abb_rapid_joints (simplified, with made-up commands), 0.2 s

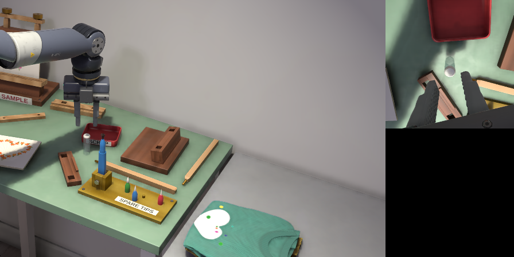R joints 11 71 28 0 81 134, 712 -127 103, 0 0 -100, 57 -82 0, 32. Torso joints 530. Camera -284 -845 850, 79 33 -52, 44 -89 11
MoveAbsJ [11.0,71.4,27.6,-0.1,80.9,134.2], v10, fine, tool0;
g_MoveTo 32.4;
Set_torso [529.6];

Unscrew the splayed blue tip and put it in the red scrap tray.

MoveAbsJ [11.5,68.2,25.8,-0.1,85.9,134.1], v300, fine, tool0;
